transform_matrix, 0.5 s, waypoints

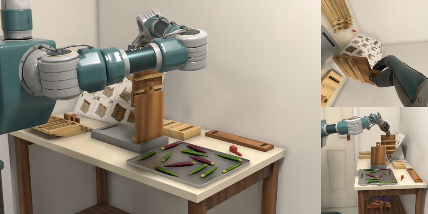R 649 106 1069, 67 4 -75, 3 100 9, 6, tips 18 40 125, 21 62 125, 4 59 124, -10 40 66, -22 39 59. Base. Camera -612 -1093 1342, 72 65 -25, 67 -74 0
matrix: -0.746 0.032 0.665 0.649 0.081 0.996 0.043 0.106 -0.661 0.086 -0.745 1.069; gripper: 0.006; thumb: 0.018 0.040 0.125; index: 0.021 0.062 0.125; middle: 0.004 0.059 0.124; ring: -0.010 0.040 0.066; little: -0.022 0.039 0.059
base: 0.000 0.000 0.000

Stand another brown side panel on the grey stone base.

matrix: -0.721 0.015 0.692 0.564 0.192 0.965 0.179 0.164 -0.665 0.263 -0.699 1.058; gripper: 0.000; thumb: 0.018 0.065 0.114; index: 0.021 0.050 0.122; middle: 0.004 0.048 0.119
